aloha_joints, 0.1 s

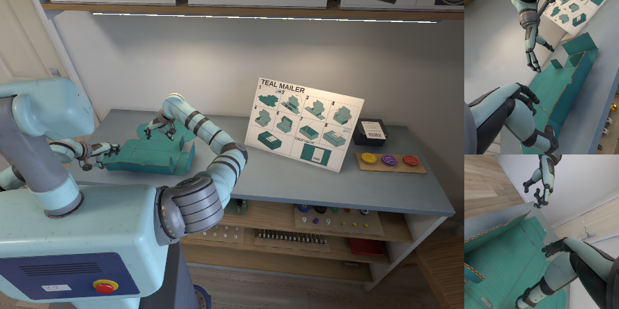R joints 61 32 -40 86 96 -84 -8, 547 -42 116, 17 -3 -99, 18 98 0, 81, tips 13 -11 103, 18 89 104, 3 89 105. L joints 36 52 -36 129 61 -81 59, 442 126 101, 14 -10 -98, -84 52 -17, 30, tips 13 -10 91, 13 -69 92, 5 -37 62. Torso joints 279. Base. Camera -272 -305 820, 71 -3 -71, -5 -100 -1
[0.623, 0.900, -0.624, 2.258, 1.070, -1.414, 1.022, 0.37, 0.013, -0.010, 0.091, 0.013, -0.069, 0.092, 0.005, -0.037, 0.062, 1.067, 0.565, -0.696, 1.500, 1.671, -1.472, -0.144, 1.00, 0.013, -0.011, 0.103, 0.018, 0.089, 0.104, 0.003, 0.089, 0.105, 0.279, 0.000, 0.000, 0.000]

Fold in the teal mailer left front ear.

[0.623, 0.901, -0.624, 2.258, 1.070, -1.413, 1.021, 0.37, 0.013, -0.010, 0.091, 0.013, -0.069, 0.092, 0.005, -0.037, 0.063, 1.067, 0.564, -0.696, 1.499, 1.671, -1.472, -0.144, 1.00, 0.013, -0.010, 0.103, 0.018, 0.089, 0.104, 0.003, 0.090, 0.105, 0.279, 0.000, 0.001, -0.002]
